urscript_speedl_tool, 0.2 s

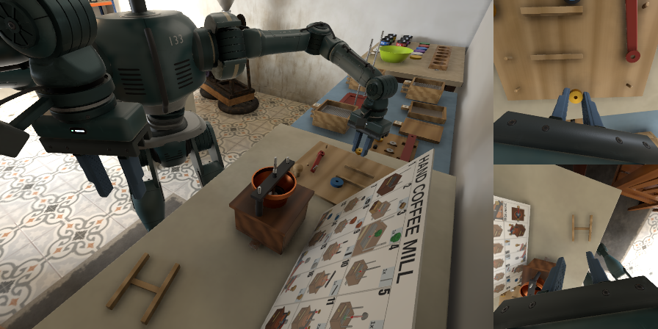R -181 239 256, -1 100 0, -100 -1 9, 40. L 362 467 665, -1 100 1, -57 -1 82, 24. Base. Camera 512, -1 62 79, 100 2 0

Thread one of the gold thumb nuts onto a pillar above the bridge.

speedl(in_tool([0.000, 0.000, 0.000, 0.00, 0.00, 0.00]), a=5) # right
rq_move(163) # right
speedl(in_tool([0.094, -0.087, -0.140, 0.01, 0.00, 0.06]), a=5) # left
rq_move(254) # left
set_base([0.000, 0.000, 0.00])
